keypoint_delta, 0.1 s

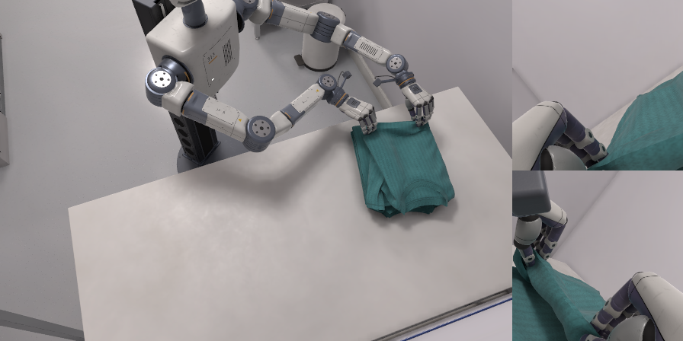R 369 1223 808, 49 78 -38, 62 -62 -48, 0, tips 19 39 124, 17 56 127, 4 51 126, -13 47 121, -28 49 109. L 538 1222 820, 26 78 -57, -32 62 72, 3, tips 15 -33 125, 21 -51 126, 4 -50 127, -13 -48 122, -28 -49 109. Base. Camera 1333, -3 89 46, 100 4 0

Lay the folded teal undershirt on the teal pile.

R499501502501501501501501501t498524488i502480492m501492495r500500500l500501500 L500501501501498498498504504t503470488i499516493m501511494r500501499l500499500 B500500500
